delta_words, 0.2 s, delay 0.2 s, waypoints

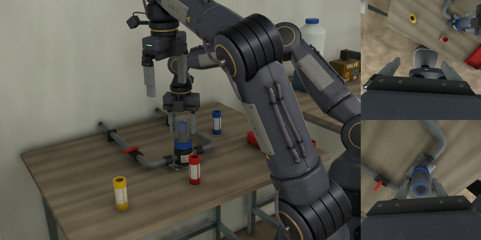R -12 537 1203, 0 100 0, 97 0 -24, 60. L -42 295 926, 0 100 0, 59 0 81, 110. Base. Camera 663, -1 39 92, 100 4 0

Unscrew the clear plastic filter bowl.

R down 1 cw 53 L right 0 tipaway 0 B500500500
